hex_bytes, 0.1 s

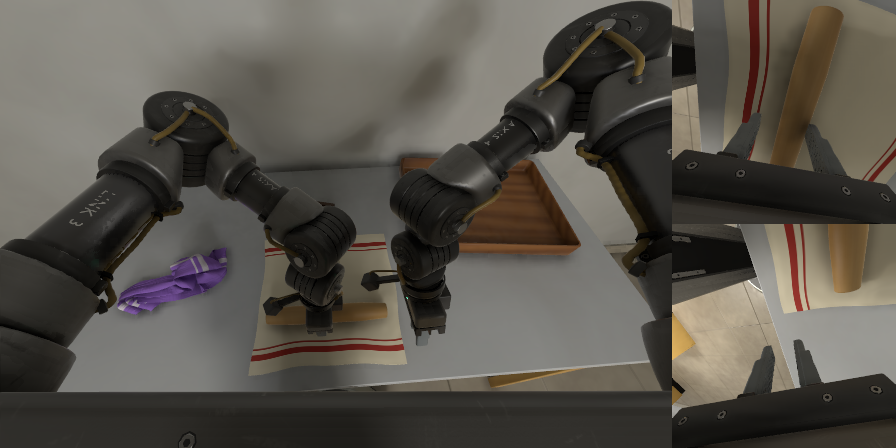R 158 544 142, 14 94 -32, -3 33 94, 26. L -33 612 191, 0 100 0, -6 0 100, 58. Base. Head 0 54. Camera 667, 0 81 59, 100 0 0

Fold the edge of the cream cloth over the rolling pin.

89D7FC86A78F823802C328817677E5825820801C38800800800800800
